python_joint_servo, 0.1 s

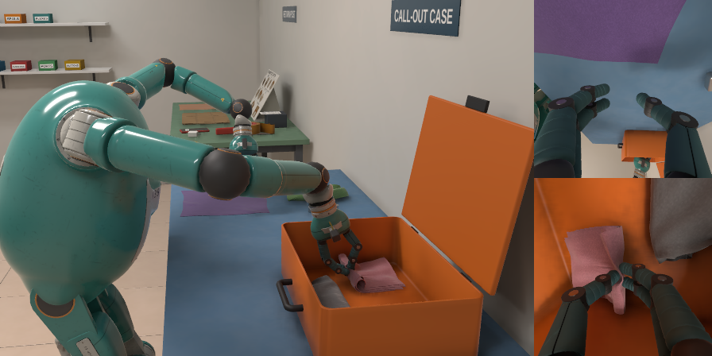R joints 81 59 -76 92 -113 64 56, 587 -232 843, 34 0 -94, -94 0 -34, 0, tips 0 -13 145, 12 3 147, -12 4 147. L joints 83 94 -86 111 -61 55 24, 410 304 904, 1 -42 -91, 100 2 0, 36, tips 0 27 145, 12 -26 146, -12 -26 146. Torso joints 464. Base. Camera 238 -1470 1419, 13 95 -27, 99 -14 -1
right.servo_j([1.406, 1.036, -1.326, 1.604, -1.967, 1.125, 0.982])
right.gripper.move(0.000)
right.move_thumb(0.000, -0.013, 0.145)
right.move_index(0.012, 0.003, 0.147)
right.move_middle(-0.012, 0.004, 0.147)
left.servo_j([1.456, 1.640, -1.501, 1.936, -1.070, 0.964, 0.415])
left.gripper.move(0.036)
left.move_thumb(0.000, 0.027, 0.145)
left.move_index(0.012, -0.026, 0.146)
left.move_middle(-0.012, -0.026, 0.146)
torso.move(0.464)
base.move(0.000, 0.000, 0.000)

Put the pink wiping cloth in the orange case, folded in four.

right.servo_j([1.405, 1.040, -1.326, 1.612, -1.969, 1.125, 0.987])
right.move_thumb(0.000, 0.005, 0.136)
right.move_index(0.012, -0.010, 0.139)
right.move_middle(-0.012, -0.009, 0.139)
left.move_middle(-0.012, -0.026, 0.147)
